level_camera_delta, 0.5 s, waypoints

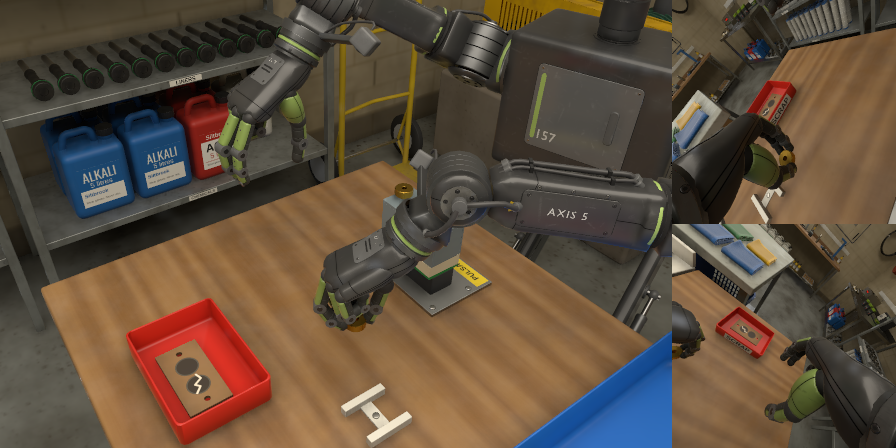R -86 412 688, 0 100 -1, -81 -1 -58, 70, tips 15 4 124, 24 90 125, 6 90 125, -10 40 66, -22 39 60. L 23 546 545, 0 100 0, 100 0 5, 16, tips 15 -29 124, 24 -58 125, 6 -62 125, -10 -41 57, -22 -41 52. Base. Camera 1416, 0 60 80, 100 0 0

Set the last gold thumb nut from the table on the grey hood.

R500499499500500500501t500500500i500500500m500501500r500501499l500500500 L550440550500456499485t501483495i498507497m500508497r500497498l500500500 B500500500
